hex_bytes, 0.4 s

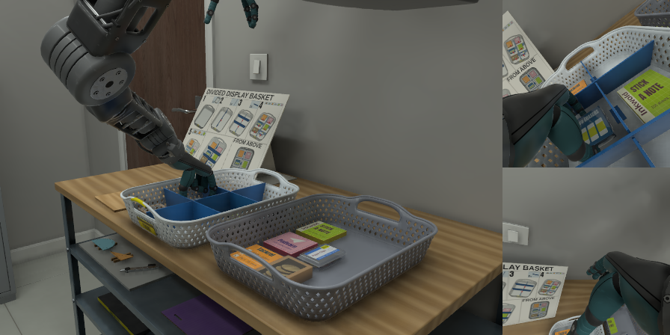R -57 -96 1184, -7 100 6, 99 7 14, 96, tips 15 -12 123, 21 106 124, 4 106 125, -13 107 122. L -130 347 1000, 0 100 -1, -76 0 -65, 38, tips 15 -11 124, 15 -83 125, 6 -45 63, -10 -43 56. Base. Camera 367, 0 25 97, 100 0 0

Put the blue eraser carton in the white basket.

8008008008008008000008008008008008008008008008008008008008008008008008008008B17FF8348017FE7CD801800800800800800800800800800
